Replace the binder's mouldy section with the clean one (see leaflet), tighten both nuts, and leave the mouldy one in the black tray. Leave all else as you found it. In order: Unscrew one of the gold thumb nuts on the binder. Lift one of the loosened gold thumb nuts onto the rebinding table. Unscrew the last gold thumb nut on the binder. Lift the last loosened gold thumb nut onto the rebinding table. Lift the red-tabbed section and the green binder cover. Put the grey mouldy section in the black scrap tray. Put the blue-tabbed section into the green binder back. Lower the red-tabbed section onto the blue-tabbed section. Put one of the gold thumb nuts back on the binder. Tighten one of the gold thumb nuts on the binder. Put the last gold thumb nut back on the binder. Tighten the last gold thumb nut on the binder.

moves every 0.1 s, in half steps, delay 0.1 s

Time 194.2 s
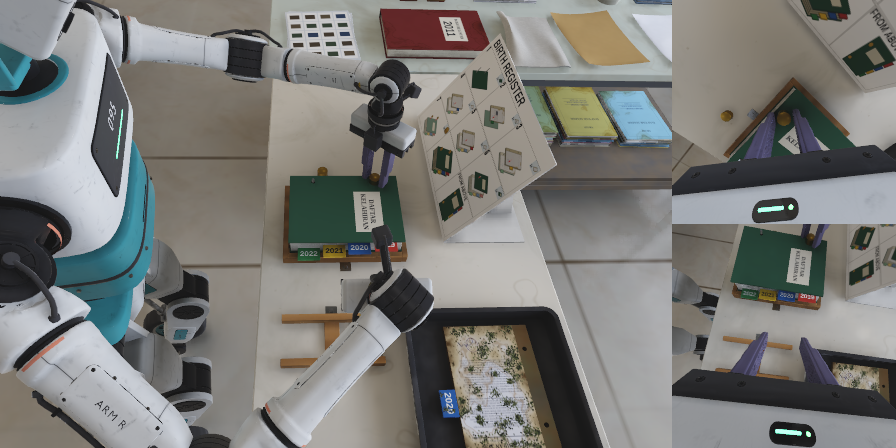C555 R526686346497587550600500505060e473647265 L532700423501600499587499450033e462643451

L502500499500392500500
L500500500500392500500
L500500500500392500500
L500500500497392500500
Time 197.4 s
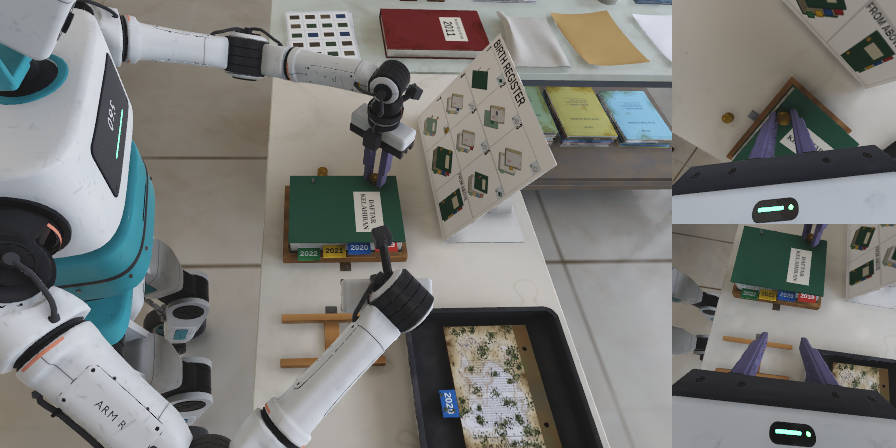C555 R526686346497587550600500505060e473647265 L532700423501600499572499430025e462642452

L501500502502608499500e502494503
L501500502502608499500
L501500502503608500500
L503500500503610500500
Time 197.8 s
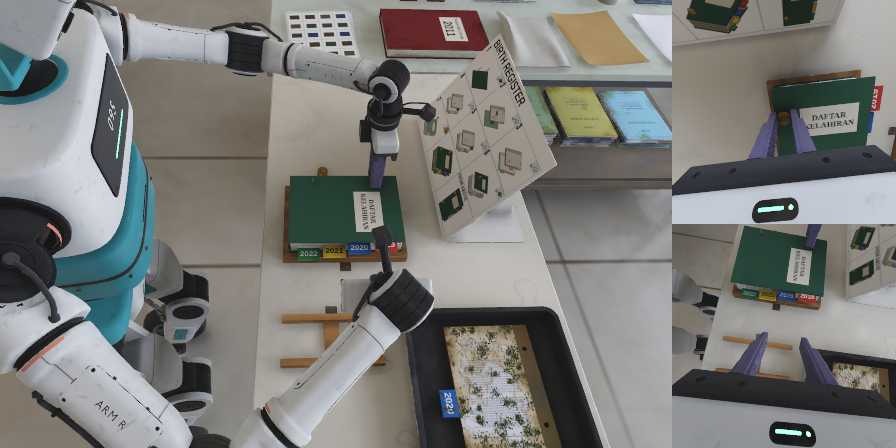C555 R526686346497587550600500505060e473647265 L532700423500600499488499401025e463639453

L503500500502610499500
L503500500502608499500
L503500500502608499500
L503500500502608499500
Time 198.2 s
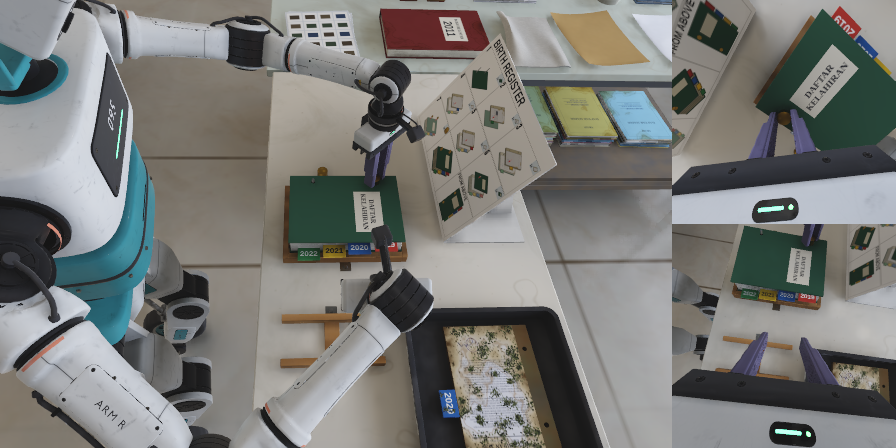C555 R526686346497587550600500505060e473647265 L532700423500600499426499433025e463637454

L503500500502608499500
L503500500502608499500
L501500502500608497500
L501500502500608497500e498500507
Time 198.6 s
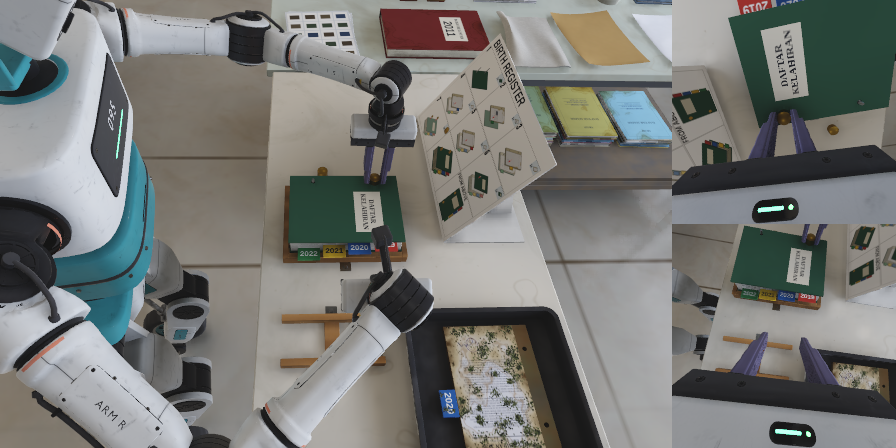C555 R526686346497587550600500505060e473647265 L532700423500600499402500519025e463634455

L501500502502608499500
L500500500502608499500
L500502500502608499500
L500502500502608499500
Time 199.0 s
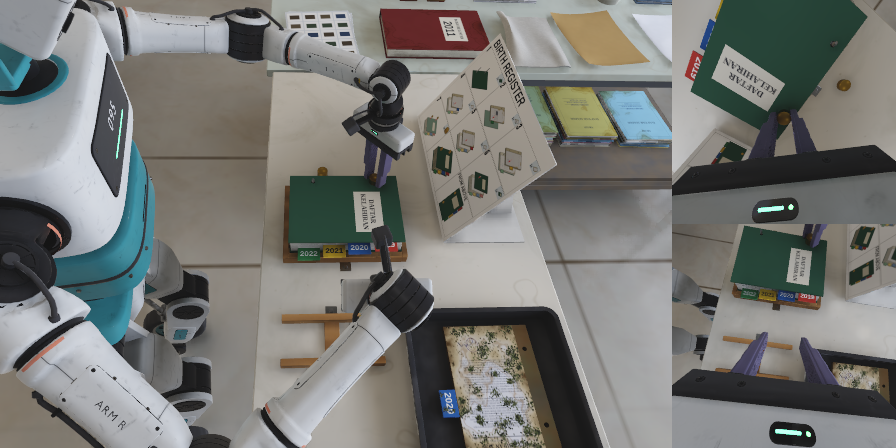C555 R526686346497587550600500505060e473647265 L532700423501600499446501584025e463633456

L501502502503608500500
L501502502503602500510
L501502502503564500508
hold
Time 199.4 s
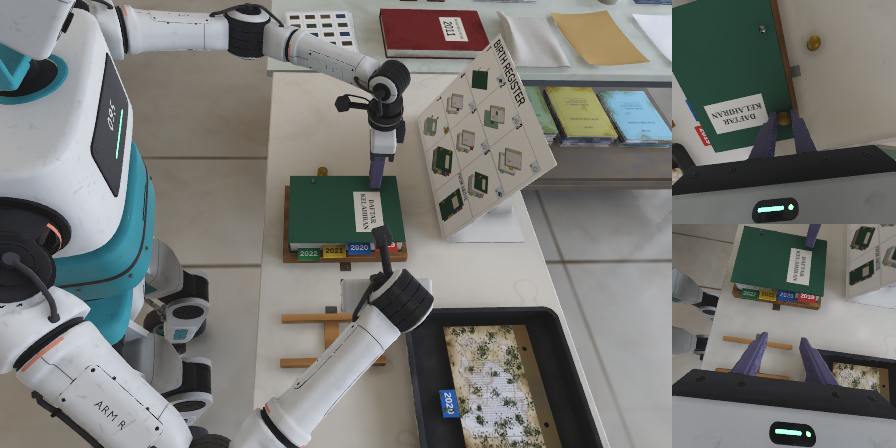C555 R526686346497587550600500505060e473647265 L532700423501600499509501600025e464632456

hold
L500500500500500500500
hold
hold
hold
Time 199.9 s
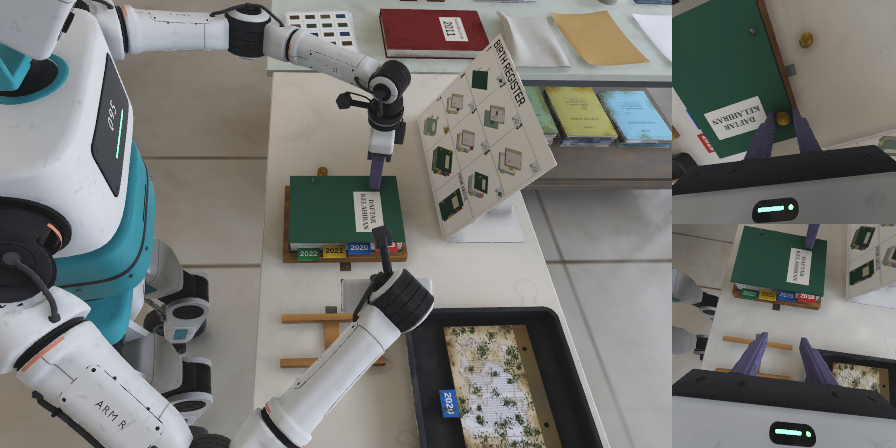C555 R526686346497587550600500505060e473647265 L532700423501600499513501599033e464631456

L499500498500454500500
L499500498500410500500
L500500500500394500500
L500500500498392501500e498516494
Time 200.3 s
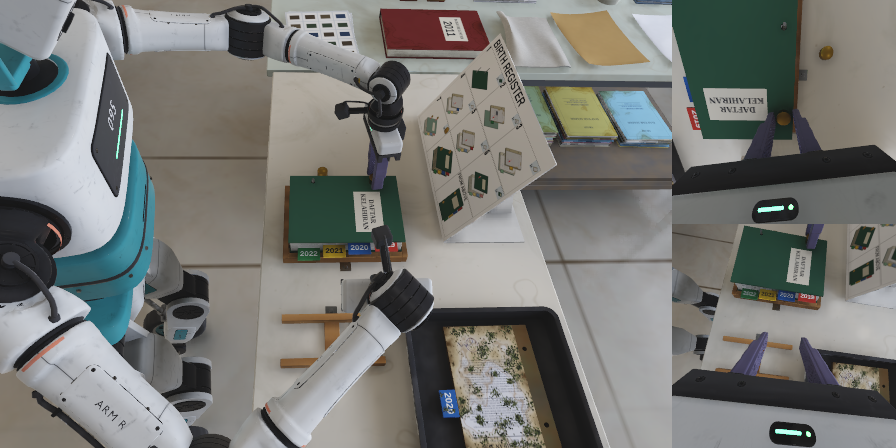C555 R526686346497587550600500505060e473647265 L532700423501600500460500592033e464632456

L500500500497390500500
L500502500499392498500
L500500500500392500500
L500500500498392501500
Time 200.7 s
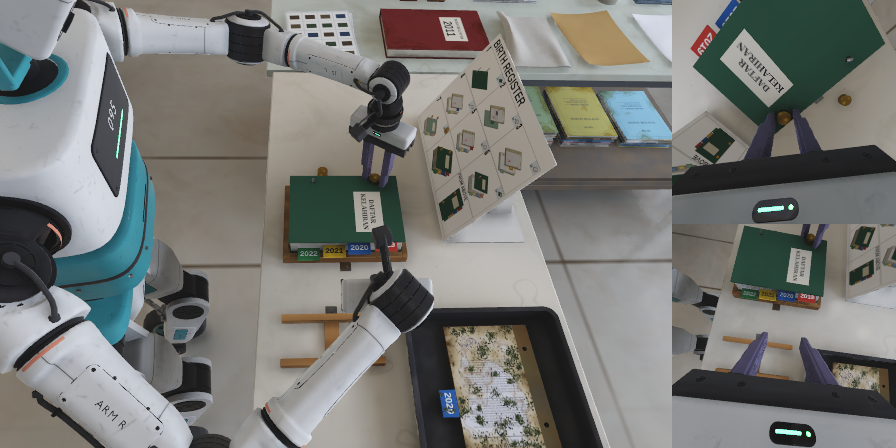C555 R526686346497587550600500505060e473647265 L532700423501600500410501543033e463635455

L500500500497392500500
L500500500499392498500
L500500500500392500500
L502500499498392501500
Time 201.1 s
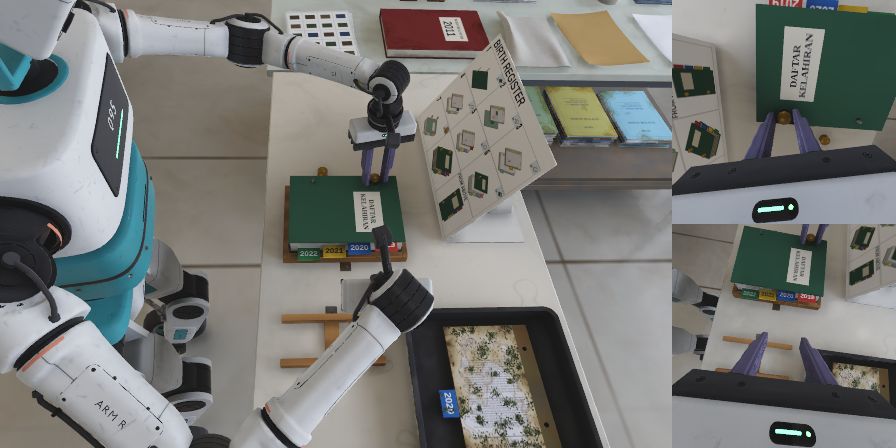C555 R526686346497587550600500505060e473647265 L532700423501600500411501454033e463636454

L502500499497392500500
L500500500499392498500
L498500501500392500500
L500500500498392501500e498516491
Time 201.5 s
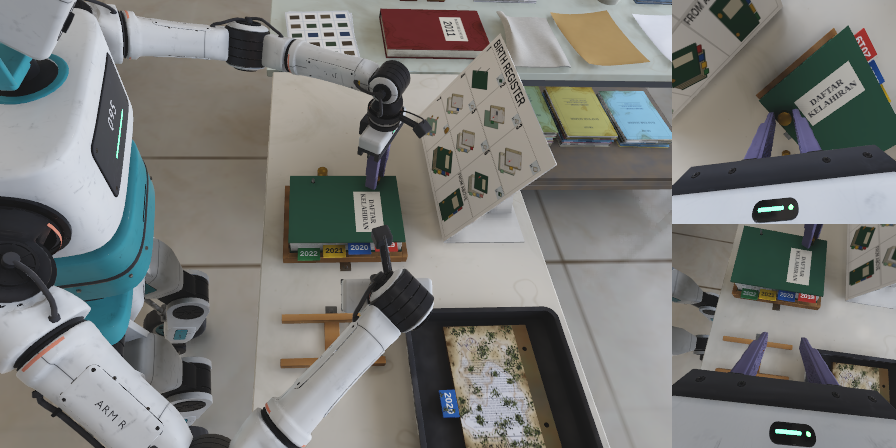C555 R526686346497587550600500505060e473647265 L532700423501600499472500404033e463638454

L500500500500392500500
L500500500500392500500
L500500497500392500500
L499500498498392501500
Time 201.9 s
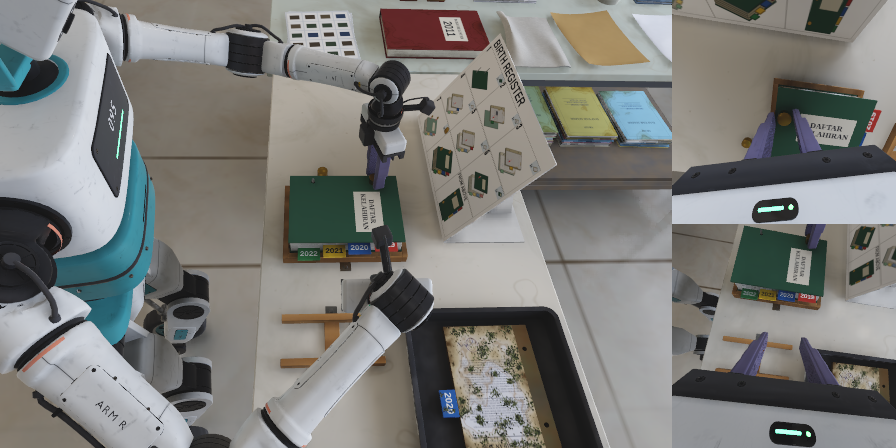C555 R526686346497587550600500505060e473647265 L532700423501600500542499409033e463640452

L500500500499392498500
L501500502499392498500
L500500500500392500500
L500500500498392501500e498516484
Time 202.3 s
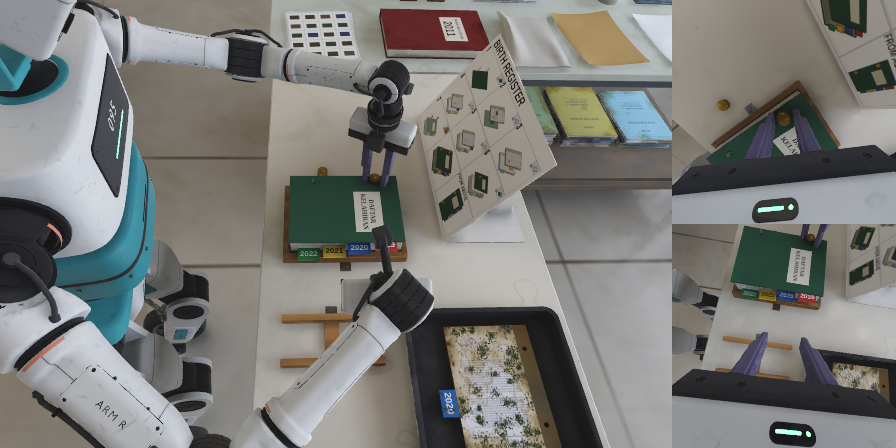C555 R526686346497587550600500505060e473647265 L532700423501600499595499469033e462643451

L500502500498392501500
L500502500498392501500
L500500500500392500500
L499500498500400500500
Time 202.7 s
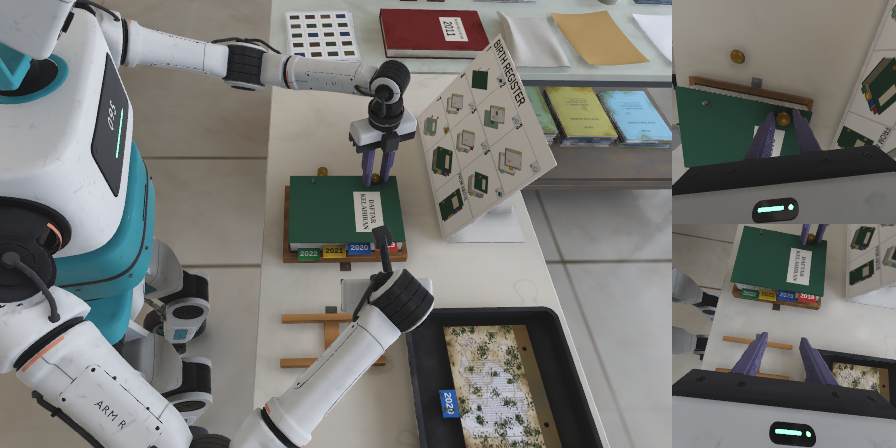C555 R526686346497587550600500505060e473646265 L532700423501600499588500548033e462646448

L499500498500438500500
L500500500500478500500
L500500500500496500500
L500500500500500500467
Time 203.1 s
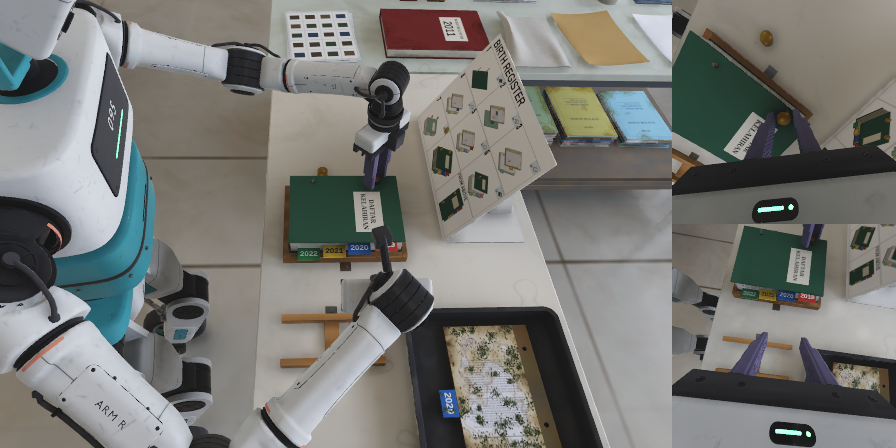C555 R526686346497587550600500505060e473646265 L532700423501600499563500577033e462647447

hold
hold
hold
hold
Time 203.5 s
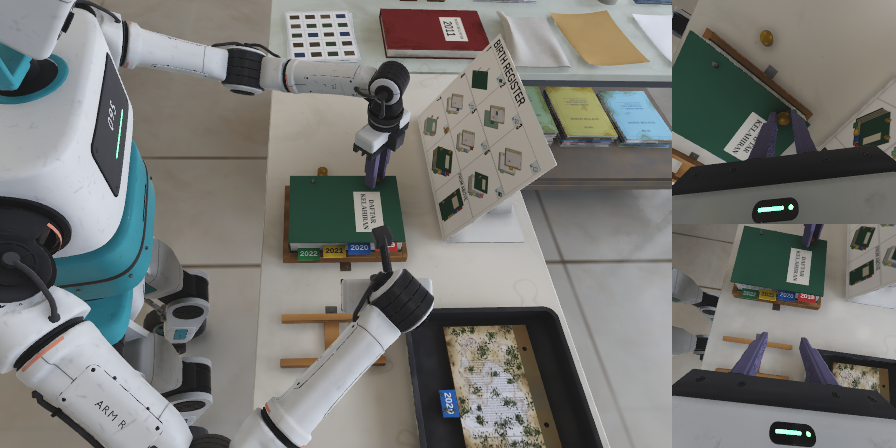C555 R526686346497587550600500505060e473646265 L532700423501600499564500577025e462647447

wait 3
L500500500500546500500
L500500500500592500500
L501500502502608499500
L501500502503608500500
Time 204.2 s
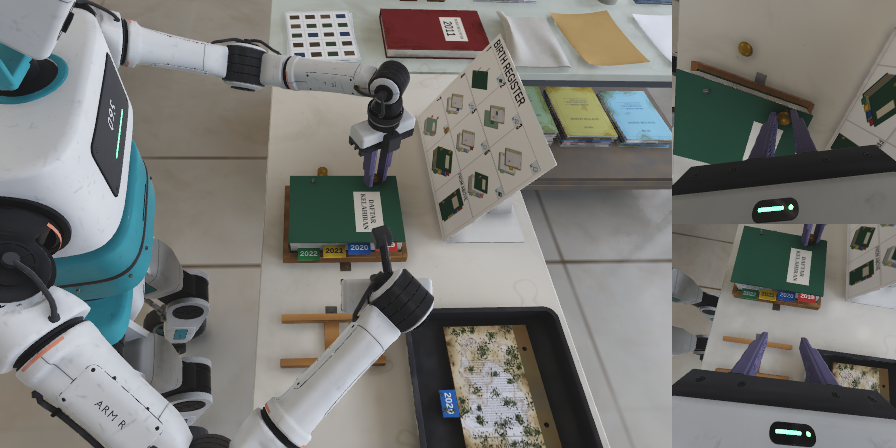C555 R526686346497587550600500505060e473646265 L532700423501600499594500533025e462645449

L501500502503610500500
L501500502502610499500
L501500502502608499500e501494507
L501500502502608499500
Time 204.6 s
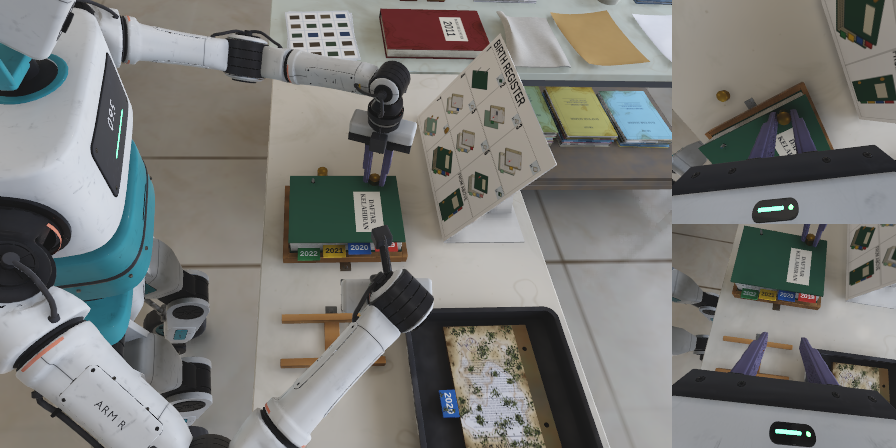C555 R526686346497587550600500505060e473647265 L532700423500600499589499454025e462642451

L501500502502610499500
L501500502502610499500
L501500502502610499500
L503500500502610499500
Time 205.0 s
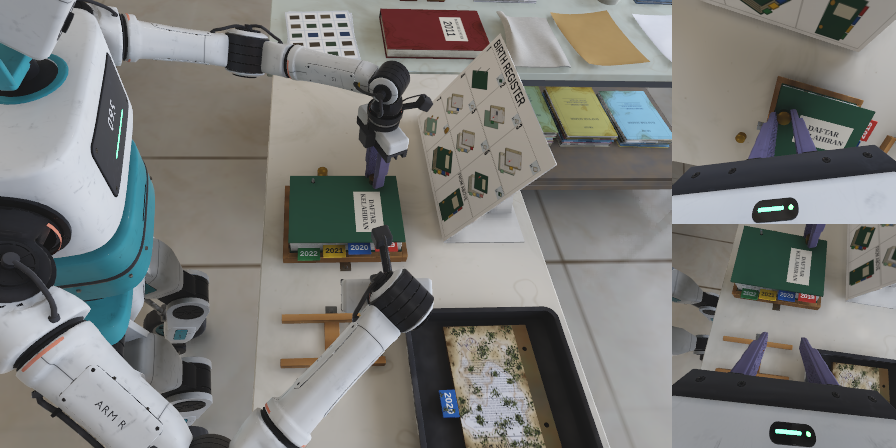C555 R526686346497587550600500505060e473647265 L532700423501600499526499403025e463640453

L503500500502610499500
L503500500502608499500
L503500500502608499500
L503500500502610499500e501494502
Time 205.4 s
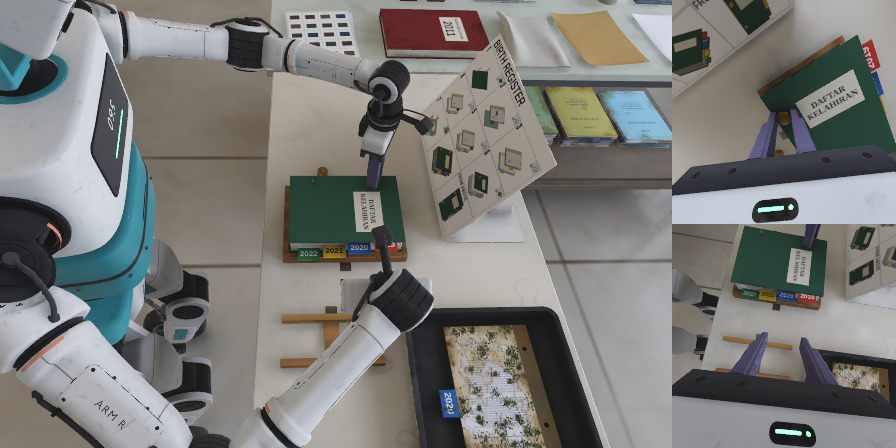C555 R526686346497587550600500505060e473647265 L532700423500600499447499415025e463637454

L503500500503610498500
L503498500503610498500
L503498500502610499500
L503498500502610499500
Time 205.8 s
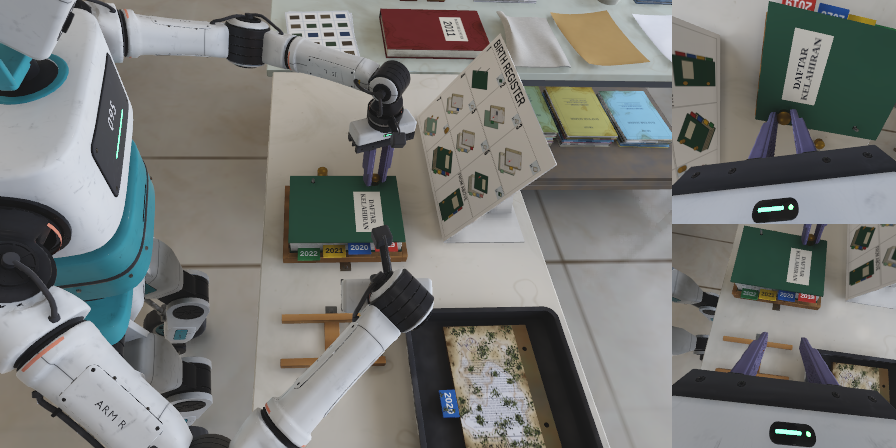C555 R526686346497587550600500505060e473647265 L532701423500600499404500472025e463636455

L502498499502610499500
L502498499502610499500
L500498500502610499500
L500498500502610499500
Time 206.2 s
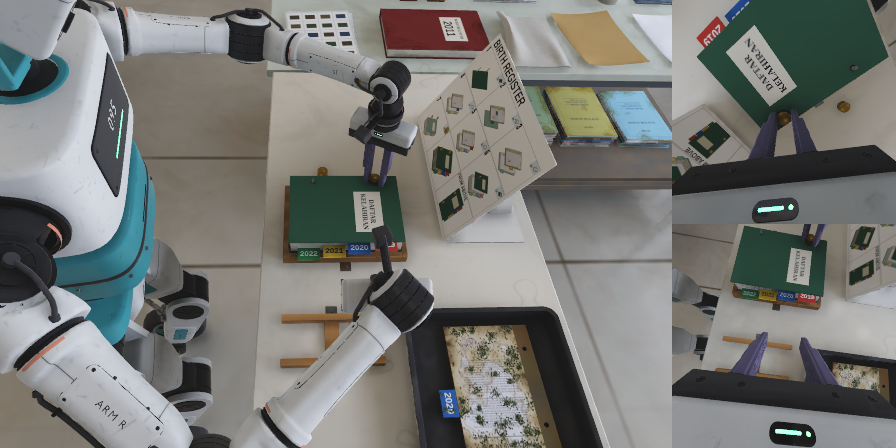C555 R526686346497587550600500505060e473647265 L532701423500600499420501560026e463633455

L500498500502610499500
L500500500502602499500e501498502
L500500500501566502500
L498500501501526502500
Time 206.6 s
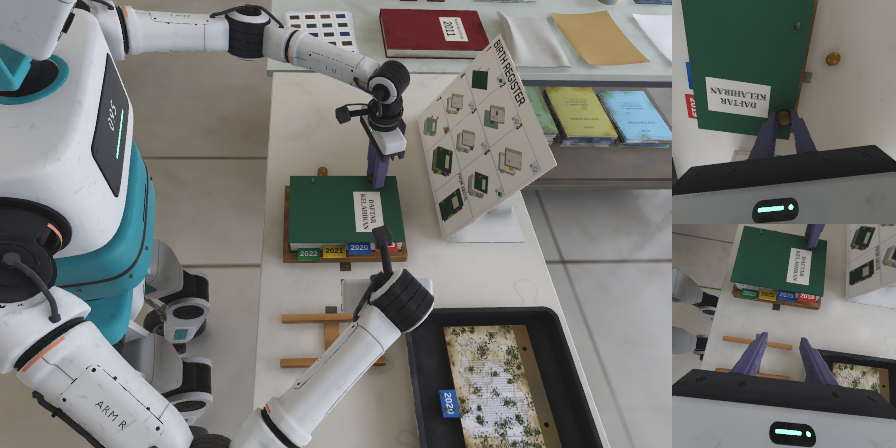C555 R526686346497587550600500505060e473647265 L532700423501600499472501596025e463632456

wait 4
L498500501500500500511
hold
hold
hold
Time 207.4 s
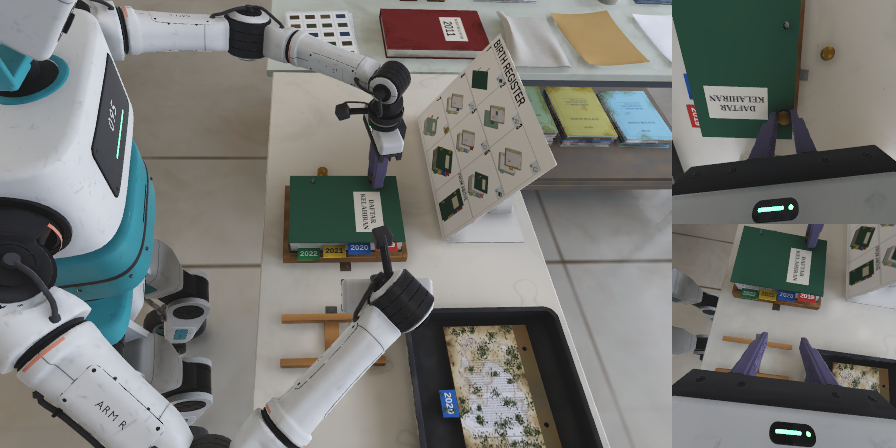C555 R526686346497587550600500505060e473647265 L532700423501600499477501597025e464632456

hold
hold
hold
hold
L500486500500488500510
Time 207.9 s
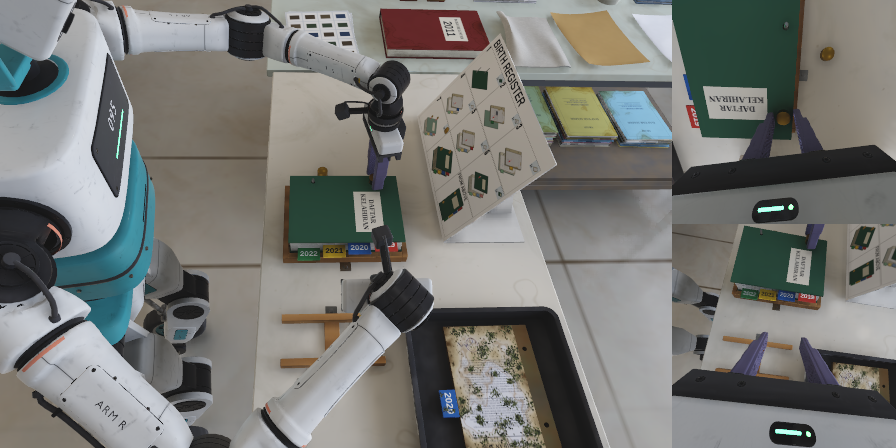C555 R526686346497587550600500505060e473647265 L532700423501600499477501597036e463632456

L500474500500474500500
L497470502500466500500
L491474505500464500500
L478484514500468500500
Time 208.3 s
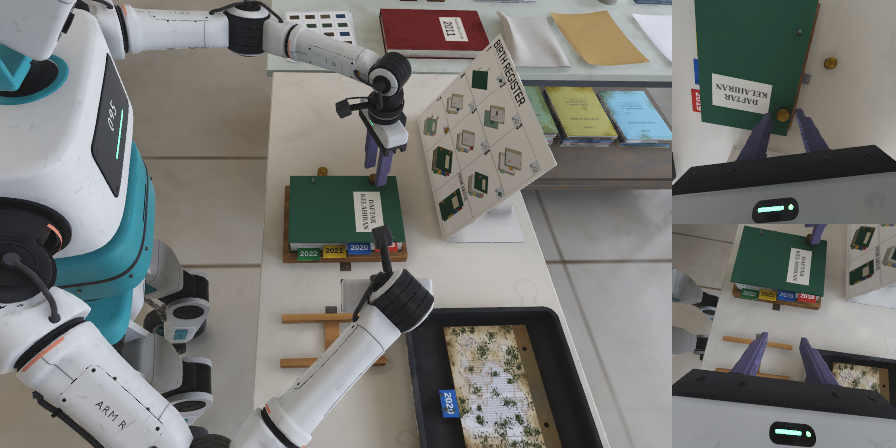C555 R526686346497587550600500505060e473647265 L531695423501600500459501591046e464631457

L467494523500470500500
L459500529498470501500
L455500530498468501500
L453500531498468501500
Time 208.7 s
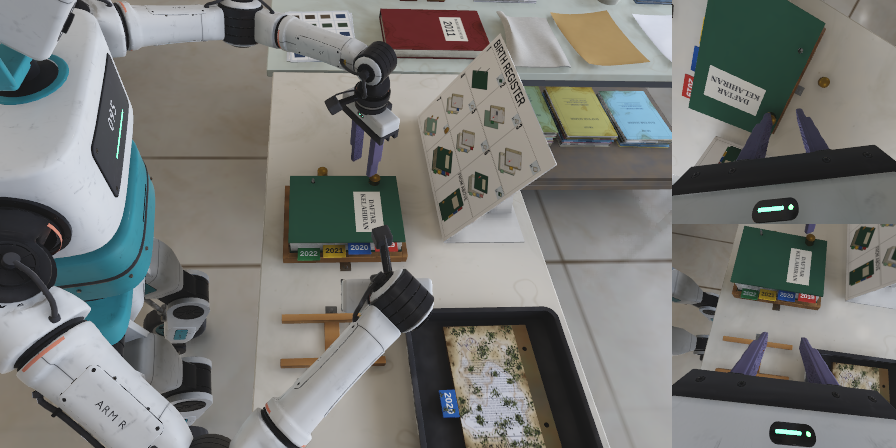C555 R526686346497587550600500505060e473647265 L523694429501600500436501577046e457632468

L453500531498468501500
L453502531500468503500e465512540
L456502532501468502500e464516536
L458502530501470502500e466508534
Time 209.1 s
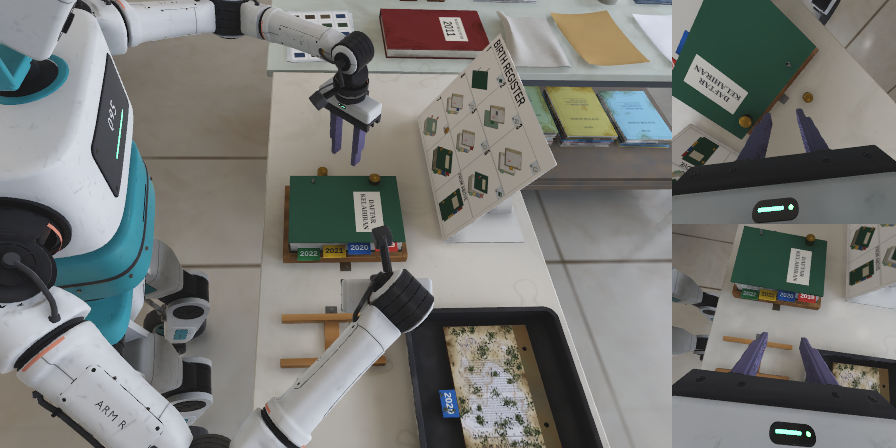C555 R526686346497587550600500505060e473647265 L514694435501600500421501561046e451633475

L460500526498470501500e467502533
L466504521498472501500e471506525
L474508518498474501500
L480514516501472502500
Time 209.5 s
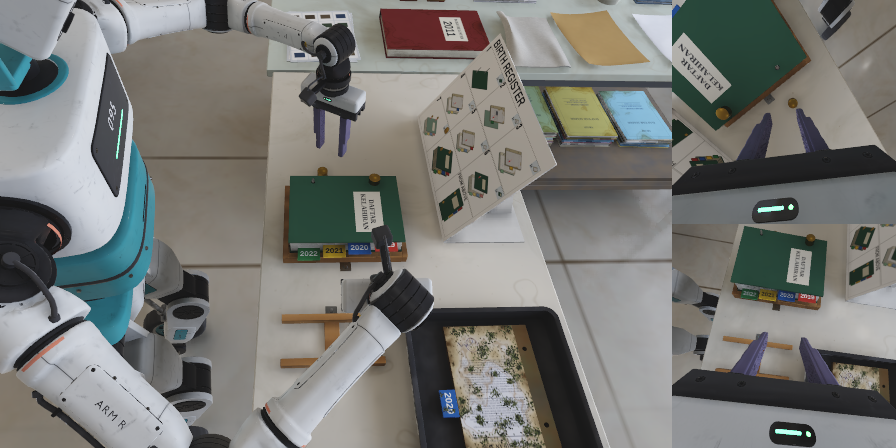C555 R526686346497587550600500505060e473646265 L505695441501600500408501540046e443636483

L484518512501468502500
L489522509500466500500
L494526505498464501500
L497528502500464500500
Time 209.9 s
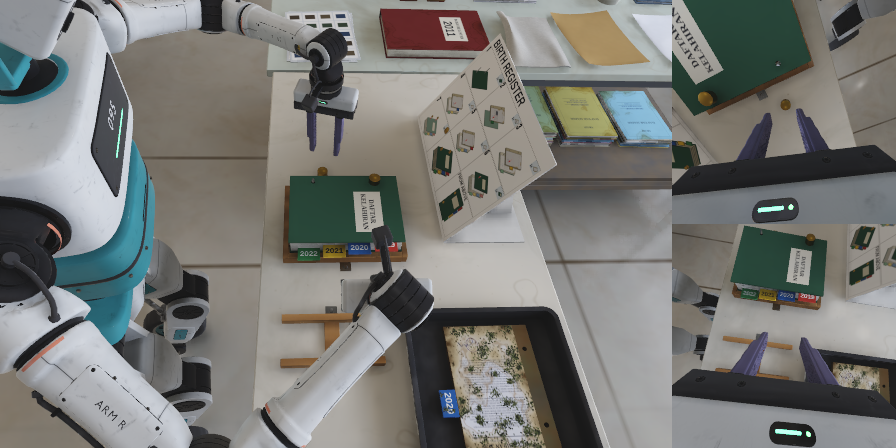C555 R526686346497587550600500505060e473646265 L503699443501600500402501519046e440637485

L498530501500464500500
L497530500500466500500
L500528500500468500500
L500528500500468500500
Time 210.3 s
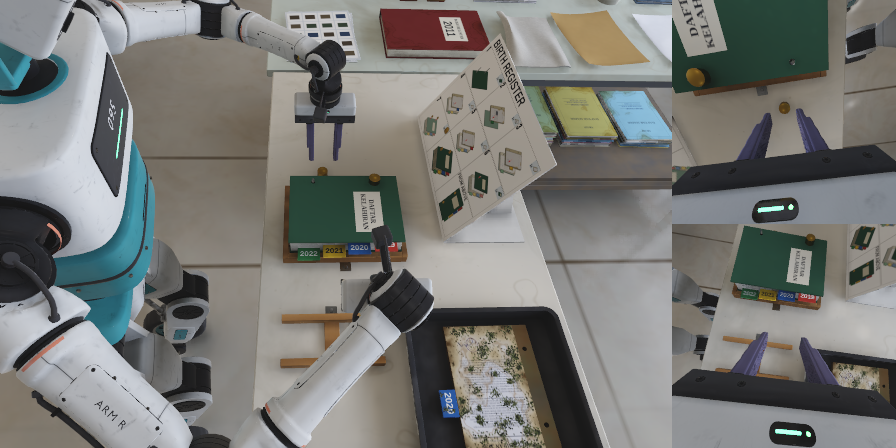C555 R526686346497587550600500505060e473646265 L502705444500600500400500492046e439640484

L500526500500470500500
L500516500500482500500
hold
hold
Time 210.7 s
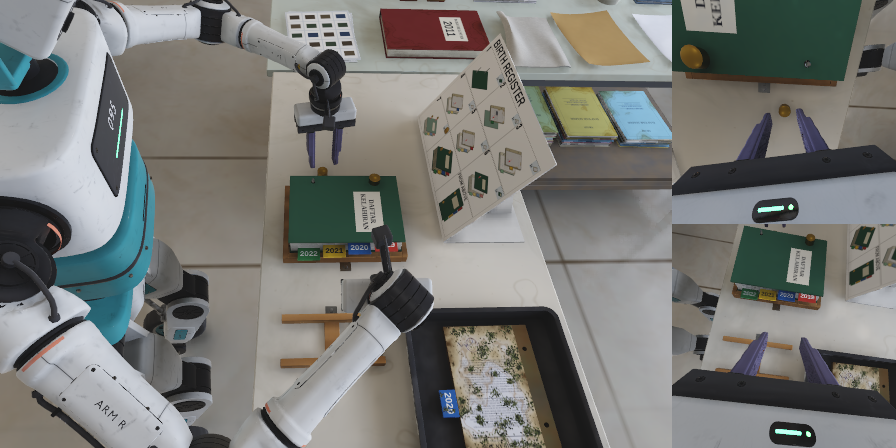C555 R526686346497587550600500505060e473646265 L503710444500600500403500475046e439643483

hold
L500500500
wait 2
L500518500
L499536498
L497538500
L500528500
